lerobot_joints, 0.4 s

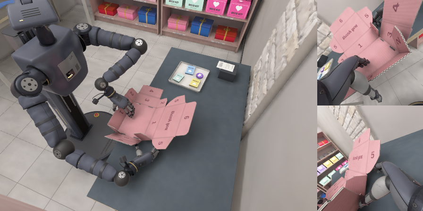R joints 41 26 -25 50 115 -72 -16, 620 -157 45, -33 89 -31, 93 36 8, 96, tips 15 -12 123, 21 106 124, 4 106 125, -12 106 121, -28 105 102. L joints 84 14 -110 125 38 -92 117, 396 -13 27, 2 0 -100, -100 2 -2, 96, tips 15 12 123, 21 -106 124, 4 -107 125, -13 -107 122, -28 -104 102. Torso joints 640. Base. Camera 834 -561 987, -21 57 -80, 93 36 1
{"right_j1.pos": 41.1, "right_j2.pos": 26.0, "right_j3.pos": -24.6, "right_j4.pos": 49.8, "right_j5.pos": 114.7, "right_j6.pos": -71.6, "right_j7.pos": -15.9, "right_grip.pos": 100, "right_thumb_x.pos": 15.0, "right_thumb_y.pos": -12.3, "right_thumb_z.pos": 123.0, "right_index_x.pos": 20.9, "right_index_y.pos": 105.7, "right_index_z.pos": 124.2, "right_middle_x.pos": 4.2, "right_middle_y.pos": 106.4, "right_middle_z.pos": 125.5, "right_ring_x.pos": -12.2, "right_ring_y.pos": 106.4, "right_ring_z.pos": 121.3, "right_little_x.pos": -27.8, "right_little_y.pos": 104.8, "right_little_z.pos": 101.9, "left_j1.pos": 84.3, "left_j2.pos": 13.8, "left_j3.pos": -110.2, "left_j4.pos": 124.8, "left_j5.pos": 37.9, "left_j6.pos": -92.2, "left_j7.pos": 116.8, "left_grip.pos": 100, "left_thumb_x.pos": 15.2, "left_thumb_y.pos": 12.5, "left_thumb_z.pos": 122.9, "left_index_x.pos": 21.1, "left_index_y.pos": -105.8, "left_index_z.pos": 124.2, "left_middle_x.pos": 4.2, "left_middle_y.pos": -106.5, "left_middle_z.pos": 125.3, "left_ring_x.pos": -12.5, "left_ring_y.pos": -106.8, "left_ring_z.pos": 121.6, "left_little_x.pos": -28.1, "left_little_y.pos": -104.4, "left_little_z.pos": 102.2, "t1.pos": 640.4, "forward.pos": 0.0, "left.pos": 0.0, "turn_left.pos": 0.0}

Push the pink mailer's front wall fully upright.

{"right_j1.pos": 41.3, "right_j2.pos": 25.9, "right_j3.pos": -24.6, "right_j4.pos": 49.3, "right_j5.pos": 114.7, "right_j6.pos": -71.7, "right_j7.pos": -16.0, "right_grip.pos": 100, "right_thumb_x.pos": 14.7, "right_thumb_y.pos": -11.6, "right_thumb_z.pos": 122.7, "right_index_x.pos": 21.0, "right_index_y.pos": 106.4, "right_index_z.pos": 123.7, "right_middle_x.pos": 4.4, "right_middle_y.pos": 106.0, "right_middle_z.pos": 125.3, "right_ring_x.pos": -12.1, "right_ring_y.pos": 106.3, "right_ring_z.pos": 121.5, "right_little_x.pos": -27.7, "right_little_y.pos": 104.8, "right_little_z.pos": 102.0, "left_j1.pos": 84.2, "left_j2.pos": 16.4, "left_j3.pos": -106.3, "left_j4.pos": 116.8, "left_j5.pos": 49.6, "left_j6.pos": -83.9, "left_j7.pos": 105.9, "left_grip.pos": 100, "left_thumb_x.pos": 16.0, "left_thumb_y.pos": 11.9, "left_thumb_z.pos": 122.5, "left_index_x.pos": 21.1, "left_index_y.pos": -105.7, "left_index_z.pos": 124.2, "left_middle_x.pos": 4.2, "left_middle_y.pos": -106.6, "left_middle_z.pos": 125.2, "left_ring_x.pos": -12.5, "left_ring_y.pos": -106.9, "left_ring_z.pos": 121.5, "left_little_x.pos": -28.1, "left_little_y.pos": -104.4, "left_little_z.pos": 102.2, "t1.pos": 639.8, "forward.pos": 0.0, "left.pos": 0.0, "turn_left.pos": 0.0}
